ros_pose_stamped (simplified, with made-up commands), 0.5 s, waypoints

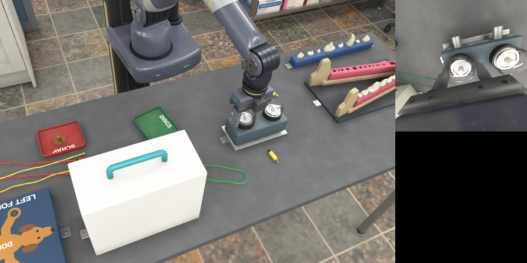R 582 47 941, 0 0 -100, 5 100 0, 58. Camera 1081 -496 1756, -50 38 -78, 52 85 8
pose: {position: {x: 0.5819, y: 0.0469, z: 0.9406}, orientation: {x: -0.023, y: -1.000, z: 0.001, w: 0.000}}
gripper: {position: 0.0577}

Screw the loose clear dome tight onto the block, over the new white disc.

pose: {position: {x: 0.5803, y: 0.0472, z: 0.9418}, orientation: {x: -0.511, y: -0.859, z: 0.003, w: 0.001}}
gripper: {position: 0.0483}
